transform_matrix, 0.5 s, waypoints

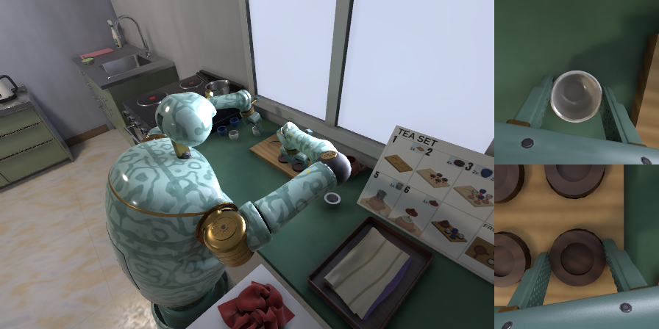R 616 4 814, 34 8 -94, 22 -98 0, 58. L 669 359 819, 35 -1 -94, 2 -100 1, 51. Base. Camera 13 -567 1519, 40 66 -64, 80 -59 -12
right matrix: 0.915 0.216 0.340 0.616 0.202 -0.976 0.075 0.004 0.348 0.000 -0.937 0.814; gripper: 0.058
left matrix: 0.938 0.015 0.347 0.669 0.019 -1.000 -0.007 0.359 0.347 0.013 -0.938 0.819; gripper: 0.051
base: 0.000 0.000 0.000

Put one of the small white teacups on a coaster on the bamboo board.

right matrix: 0.915 0.216 0.340 0.615 0.202 -0.976 0.075 0.005 0.348 0.000 -0.937 0.820; gripper: 0.069
left matrix: 0.937 0.015 0.348 0.669 0.019 -1.000 -0.007 0.359 0.348 0.013 -0.938 0.825; gripper: 0.045
base: 0.000 0.000 0.001
